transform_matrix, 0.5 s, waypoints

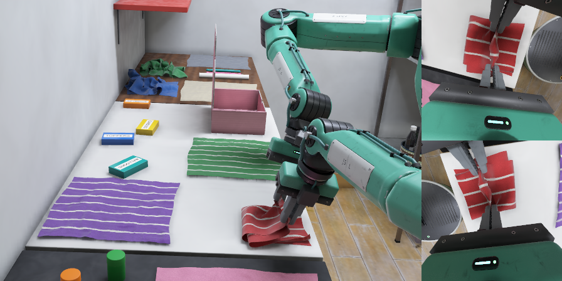R 484 33 59, 26 23 -94, 97 -6 25, 2. L 479 122 58, 23 -25 -94, -97 0 -24, 7. Base. Camera 675 976 570, -3 -93 -38, -100 1 4
right matrix: -0.002 0.966 0.259 0.484 0.970 -0.061 0.235 0.033 0.242 0.251 -0.937 0.059; gripper: 0.002
left matrix: -0.057 -0.972 0.229 0.479 -0.968 -0.002 -0.250 0.122 0.243 -0.235 -0.941 0.058; gripper: 0.007
base: 0.000 0.000 0.000

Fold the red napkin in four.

right matrix: -0.013 0.944 0.330 0.463 0.969 -0.069 0.236 0.032 0.246 0.323 -0.914 0.046; gripper: 0.000
left matrix: -0.068 -0.950 0.305 0.461 -0.967 -0.012 -0.254 0.123 0.245 -0.312 -0.918 0.046; gripper: 0.005
